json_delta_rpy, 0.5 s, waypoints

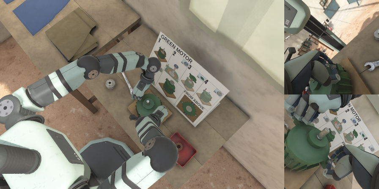R 490 -79 119, 4 1 -100, 98 19 4, 11, tips 14 23 90, 14 56 92, 6 37 62, -8 34 55. L 486 68 122, -7 -1 -100, 98 16 -7, 10, tips 15 -23 90, 15 -56 91, 5 -37 62, -8 -34 55. Base. Camera 317 -271 1136, 17 30 -94, 75 -66 -8

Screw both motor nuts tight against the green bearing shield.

{"right": {"position": {"x": 1.0, "y": 3.2, "z": 1.5}, "rotation": {"roll": 0.6, "pitch": -0.4, "yaw": 55.0}, "grip": 0.13, "thumb": {"thumb_x": 0.1, "thumb_y": -0.4, "thumb_z": -0.1}, "index": {"index_x": -0.4, "index_y": 0.1, "index_z": -0.2}, "middle": {"middle_x": 0.0, "middle_y": -0.6, "middle_z": -0.6}, "ring": {"ring_x": 0.0, "ring_y": 0.0, "ring_z": 0.1}}, "left": {"position": {"x": 1.2, "y": -0.9, "z": 1.1}, "rotation": {"roll": 0.8, "pitch": -0.7, "yaw": 52.8}, "grip": 0.14, "thumb": {"thumb_x": -0.4, "thumb_y": 0.9, "thumb_z": 0.2}, "index": {"index_x": -0.6, "index_y": 0.8, "index_z": -0.1}, "middle": {"middle_x": 0.0, "middle_y": -0.1, "middle_z": -0.1}, "ring": {"ring_x": 0.0, "ring_y": -0.1, "ring_z": -0.5}}, "base": {"forward": 0.1, "left": 0.1, "turn_left": 0.0}}
